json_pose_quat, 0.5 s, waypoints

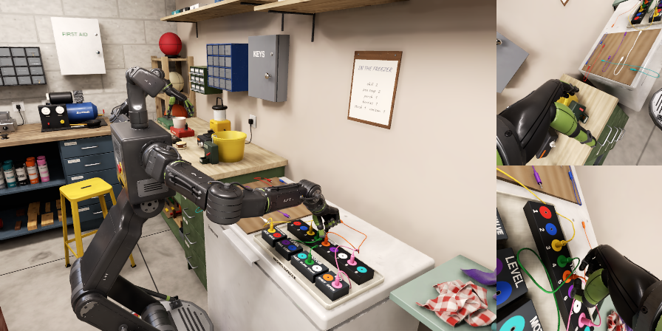R 509 -503 80, 13 -29 -95, 85 53 -4, 8, tips 17 30 106, 18 63 108, 6 43 73, -10 40 65, -21 39 59. L 301 397 368, -1 0 -100, -87 49 1, 96, tips 15 12 123, 21 -106 124, 4 -106 125, -13 -107 122, -28 -104 102. Base. Camera -201 -1198 686, 47 82 -34, 87 -49 0
{"right": {"position": [0.509, -0.503, 0.080], "rotation": [0.132, 0.477, 0.863, -0.098], "gripper": 0.008, "thumb": [0.017, 0.030, 0.106], "index": [0.018, 0.063, 0.108], "middle": [0.006, 0.043, 0.073], "ring": [-0.010, 0.040, 0.065], "little": [-0.021, 0.039, 0.059]}, "left": {"position": [0.301, 0.397, 0.368], "rotation": [0.004, 0.503, -0.864, -0.004], "gripper": 0.096, "thumb": [0.015, 0.012, 0.123], "index": [0.021, -0.106, 0.124], "middle": [0.004, -0.106, 0.125], "ring": [-0.013, -0.107, 0.122], "little": [-0.028, -0.104, 0.102]}, "base": [0.000, 0.000, 0.000]}

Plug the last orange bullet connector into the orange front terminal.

{"right": {"position": [0.494, -0.470, 0.161], "rotation": [0.048, 0.564, 0.823, -0.052], "gripper": 0.012, "thumb": [0.017, 0.028, 0.106], "index": [0.017, 0.066, 0.108], "middle": [0.006, 0.043, 0.074], "ring": [-0.010, 0.040, 0.066], "little": [-0.021, 0.039, 0.060]}, "left": {"position": [0.300, 0.399, 0.367]}}
